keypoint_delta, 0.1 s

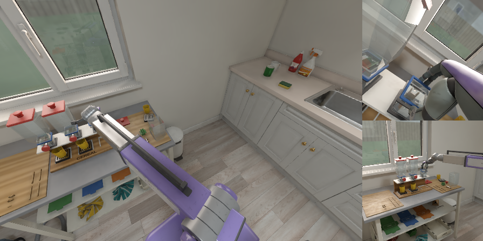R -540 634 637, -22 96 18, -48 -27 84, 54, tips 15 12 122, 24 81 123, 7 81 123, -9 30 75, -18 31 67. Base. Camera 874, 0 71 71, 100 0 0

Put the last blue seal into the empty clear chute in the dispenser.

R491500495513500513517502506t499501500i500500500m500499500r500500499l500500501 B500500500
